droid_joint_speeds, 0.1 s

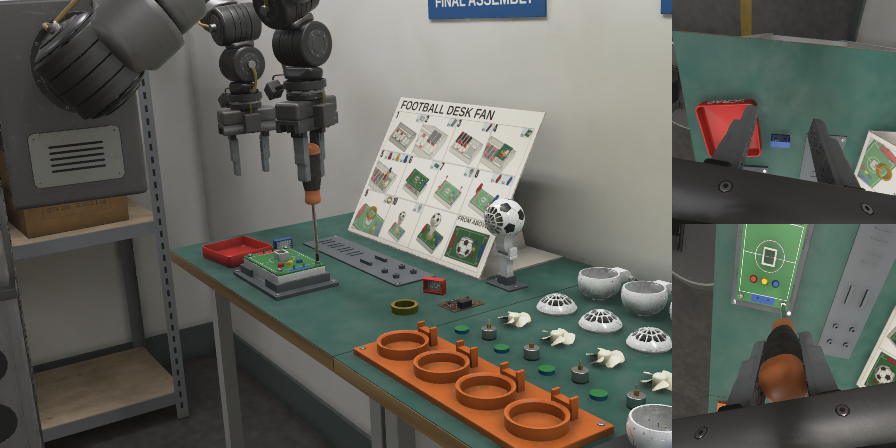R joints 127 -1 -124 116 -44 20 -100, 420 -32 198, 0 1 -100, 83 56 1, 29. L joints 114 47 -119 131 -71 5 80, 411 310 152, 0 0 -100, 100 0 0, 48. Torso joints 726. Base. Camera -32 -1339 469, 34 91 -25, 93 -37 -6

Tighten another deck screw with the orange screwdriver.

[-0.09, 0.04, 0.15, 0.00, -0.20, -0.05, 2.09, 0.81, 0.00, 0.00, 0.00, 0.00, 0.00, 0.00, 0.00, 0.56, -0.001, 0.000, 0.000, 0.00]
